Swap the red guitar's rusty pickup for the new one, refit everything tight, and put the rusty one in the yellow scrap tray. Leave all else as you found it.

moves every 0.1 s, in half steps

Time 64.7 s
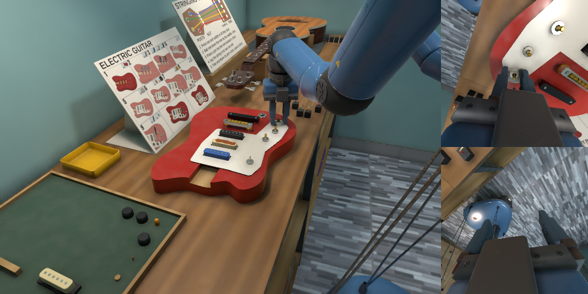C533 R613600493500600500574500567094e631563418 L533612461500600500400500503027e548552383

L500498500500508500500
L500498500500548500500
L500500500500588500500
L500500500500604500500
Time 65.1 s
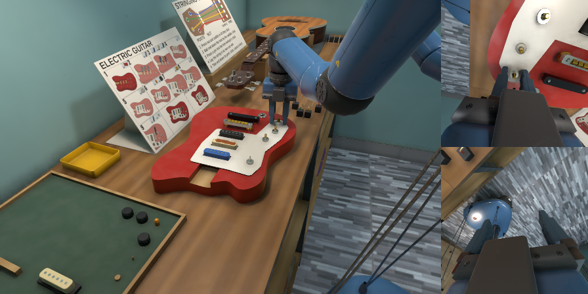C533 R613600493500600500574500567094e631563418 L533612461500600500407500537027e548551383

L500498500500608500500
L500498500500610500500
L500500500500610500500
L500500500502608499500
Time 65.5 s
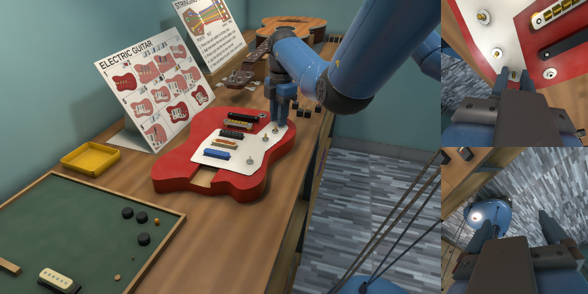C533 R613600493500600500574500567094e631563418 L533612461500600499465500594027e548551383

L500500500502608499500
L499500498500608500500
L501500497500602500500
L502500499500564500500
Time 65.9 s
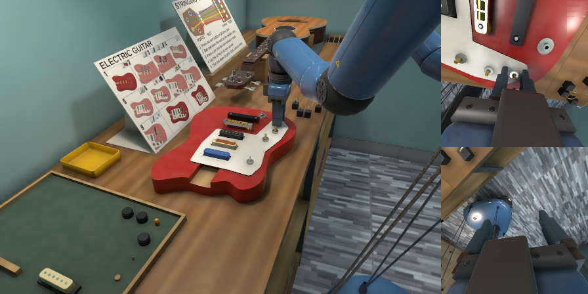C533 R613600493500600500574500567094e631563418 L533612461500600500544500590027e548552383

L500500500
hold
L500498500500500500473
hold
hold
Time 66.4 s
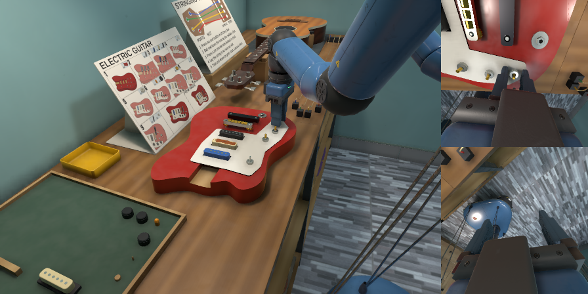C533 R613600493500600500574500567094e631563418 L533612461500600500553500585027e548551383

hold
hold
hold
L500500500500492500500
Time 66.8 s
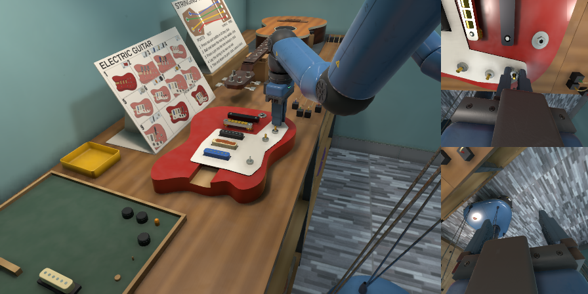C533 R613600493500600500574500567094e631563418 L533612461500600500552500585017e548551383

L500500500500454500500
L500498500500412500500
L500498500500394500500
L500498500500392500500
